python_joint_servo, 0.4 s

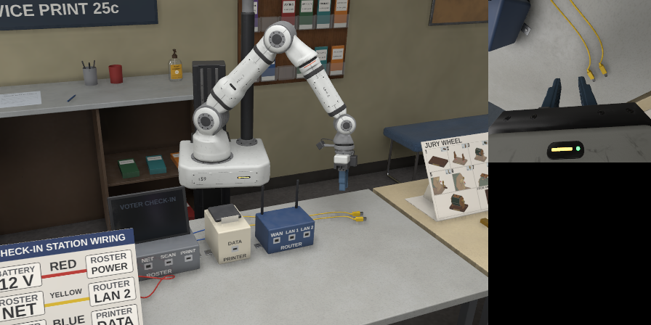R joints -67 34 111 -19 31 22, 296 460 152, 19 2 -98, -86 49 -16, 30. Torso joints 576. Base. Camera 1823 -50 920, -91 9 -40, 10 100 1
arm.servo_j([-1.168, 0.598, 1.945, -0.331, 0.533, 0.384])
arm.gripper.move(0.030)
torso.move(0.576)
base.move(0.000, 0.000, 0.000)

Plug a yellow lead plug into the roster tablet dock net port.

arm.servo_j([-1.232, 0.784, 1.851, -0.438, 0.397, 0.384])
